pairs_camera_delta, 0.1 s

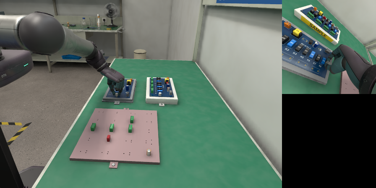R -116 -7 893, -1 90 44, 100 5 -7, 2, tips 15 33 124, 16 57 125, 7 45 63, -11 42 56, -22 42 51. Base. Camera 422, 2 -89 -45

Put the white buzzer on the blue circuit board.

position x=+0 y=-2 z=-1 rotation rx=-0.1 ry=+0.0 rz=+0.2 grip=-2 thumb thumb_x=+1 thumb_y=+10 thumb_z=-3 index index_x=+2 index_y=-10 index_z=-4 middle middle_x=+0 middle_y=+0 middle_z=+0 ring ring_x=+0 ring_y=+0 ring_z=+0 little little_x=+1 little_y=+0 little_z=+0 | base forward=+0 left=+0 turn_left=+0.0
